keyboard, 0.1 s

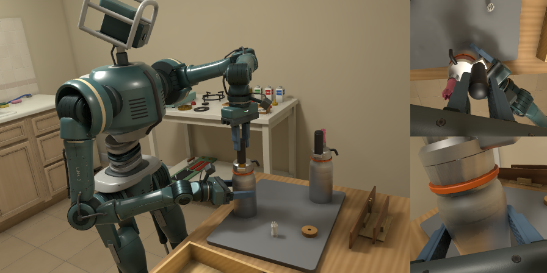R 83 528 1005, 95 16 28, 28 0 -96, 74. L 76 363 968, -2 100 -2, -75 -3 -66, 26. Base. Camera 631, -3 32 95, 100 9 0

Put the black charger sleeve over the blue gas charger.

R> x9 L> f3 x26
